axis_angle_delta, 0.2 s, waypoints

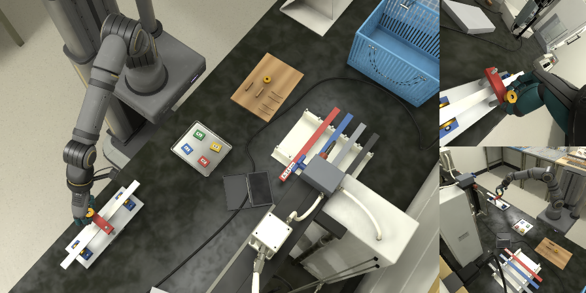R 279 -461 54, -1 2 -100, 36 -93 -3, 24, tips 13 21 104, 20 58 105, 5 58 105. Base. Camera 726 -456 1222, -23 29 -93, 79 61 0

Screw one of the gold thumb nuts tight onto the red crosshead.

position: 0.1 -0.2 0.4; rotation: -0.01 -0.03 1.00 56.7; gripper: 2.4; thumb: 0.0 0.1 0.1; index: 0.0 0.0 0.0; middle: 0.0 -0.2 0.0
base: 0.1 0.1 0.0
